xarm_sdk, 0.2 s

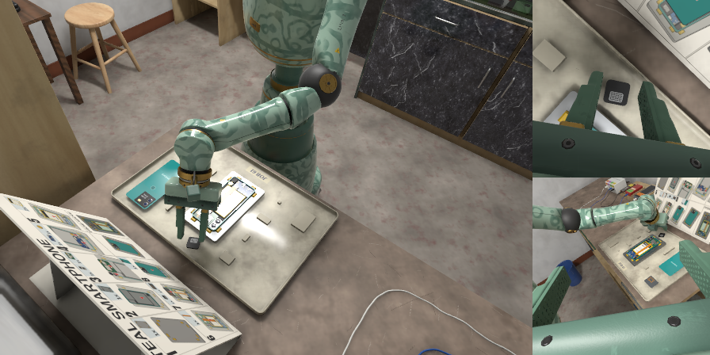R 405 -69 436, 4 95 -30, 99 -7 -10, 110. L 558 470 50, 31 41 -86, 79 -61 0, 37. Camera 662 890 748, -36 -53 -77, -86 50 6
right.set_servo_cartesian([405.3, -69.5, 435.9, -160.6, -71.7, 67.6])
right.set_gripper_position(850)
left.set_servo_cartesian([558.1, 470.4, 50.4, -179.9, -30.7, 52.6])
left.set_gripper_position(286)

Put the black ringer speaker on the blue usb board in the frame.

right.set_servo_cartesian([405.4, -69.5, 435.9, -160.6, -71.7, 67.6])
left.set_servo_cartesian([557.7, 469.7, 38.4, -180.0, -30.7, 52.5])
